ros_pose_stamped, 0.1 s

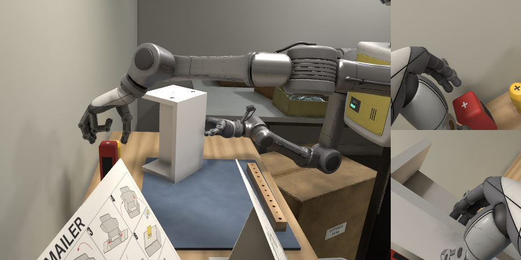R 631 -126 158, 68 74 0, 74 -68 0, 45, tips 14 20 134, 25 82 135, 6 81 135, -11 82 131. L 907 159 244, 1 -8 -100, -100 7 -2, 62, tips 12 -12 134, 26 -90 135, 7 -90 136, -11 -43 71. Base. Camera 805 1023 590, -13 -93 -35, -99 12 6
right_pose: {position: {x: 0.6307, y: -0.1263, z: 0.1577}, orientation: {x: -0.647, y: -0.285, z: -0.647, w: 0.285}}
right_gripper: {position: 0.0450}
right_thumb: {thumb_x: 0.0136, thumb_y: 0.0202, thumb_z: 0.1340}
right_index: {index_x: 0.0247, index_y: 0.0815, index_z: 0.1352}
right_middle: {middle_x: 0.0064, middle_y: 0.0812, middle_z: 0.1353}
right_ring: {ring_x: -0.0112, ring_y: 0.0820, ring_z: 0.1308}
left_pose: {position: {x: 0.9066, y: 0.1594, z: 0.2439}, orientation: {x: 0.681, y: -0.732, z: 0.034, w: 0.025}}
left_gripper: {position: 0.0620}
left_thumb: {thumb_x: 0.0123, thumb_y: -0.0120, thumb_z: 0.1338}
left_index: {index_x: 0.0257, index_y: -0.0903, index_z: 0.1354}
left_middle: {middle_x: 0.0072, middle_y: -0.0901, middle_z: 0.1355}
left_ring: {ring_x: -0.0110, ring_y: -0.0431, ring_z: 0.0714}
base: {forward: 0.0000, left: 0.0000, turn_left: 0.000}

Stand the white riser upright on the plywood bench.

right_pose: {position: {x: 0.6480, y: -0.1065, z: 0.1577}, orientation: {x: -0.647, y: -0.284, z: -0.647, w: 0.285}}
right_thumb: {thumb_x: 0.0133, thumb_y: 0.0204, thumb_z: 0.1336}
right_index: {index_x: 0.0249, index_y: 0.0812, index_z: 0.1354}
right_middle: {middle_x: 0.0064, middle_y: 0.0814, middle_z: 0.1353}
right_ring: {ring_x: -0.0112, ring_y: 0.0818, ring_z: 0.1308}
left_pose: {position: {x: 0.9065, y: 0.1593, z: 0.2437}, orientation: {x: 0.681, y: -0.732, z: 0.033, w: 0.025}}
left_gripper: {position: 0.0622}
left_thumb: {thumb_x: 0.0123, thumb_y: -0.0117, thumb_z: 0.1345}
left_middle: {middle_x: 0.0073, middle_y: -0.0901, middle_z: 0.1355}
left_ring: {ring_x: -0.0109, ring_y: -0.0431, ring_z: 0.0715}
base: {forward: -0.0001, left: 0.0000, turn_left: 0.000}
